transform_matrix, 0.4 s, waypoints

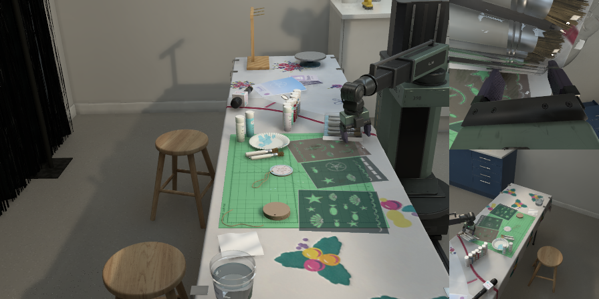R 480 -384 766, -10 16 -98, -25 95 18, 80. Base. Camera 2231 -740 1551, -90 -8 -43, -6 100 -5
matrix: -0.964 -0.246 -0.102 0.480 -0.260 0.953 0.156 -0.384 0.059 0.177 -0.983 0.766; gripper: 0.080
base: 0.000 0.000 0.000

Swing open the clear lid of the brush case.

matrix: -0.952 -0.270 -0.143 0.479 -0.298 0.923 0.243 -0.384 0.066 0.274 -0.959 0.770; gripper: 0.077
